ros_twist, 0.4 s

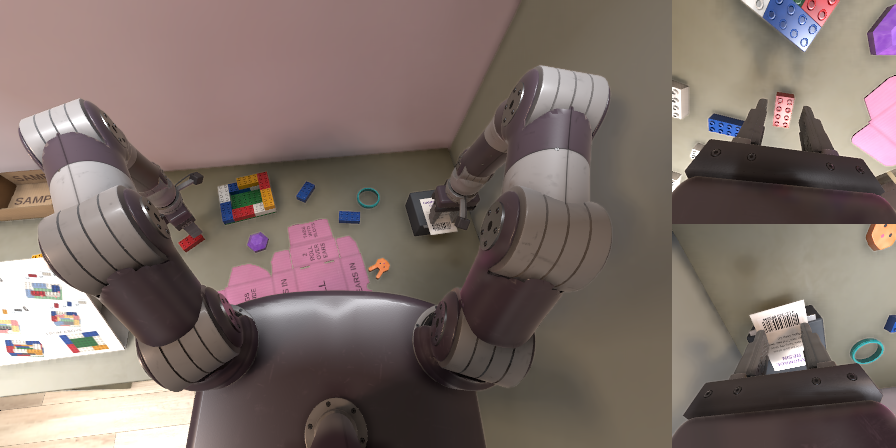R 404 -289 102, 0 0 -100, -6 100 0, 46. L 395 401 72, 2 0 -100, -77 -64 -1, 46. Base. Head 0 63. Camera 6 1 845, 45 0 -89, 0 -100 0

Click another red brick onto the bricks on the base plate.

right_twist: {linear: {x: 0.000, y: 0.000, z: 0.000}, angular: {x: 0.00, y: 0.00, z: 0.00}}
right_gripper: {position: 0.046}
left_twist: {linear: {x: -0.042, y: 0.034, z: -0.034}, angular: {x: 0.00, y: 0.00, z: 0.09}}
left_gripper: {position: 0.046}
cmd_vel: {linear: {x: 0.000, y: 0.000}, angular: {z: 0.000}}
head: {pan: 0.00, tilt: 0.00}
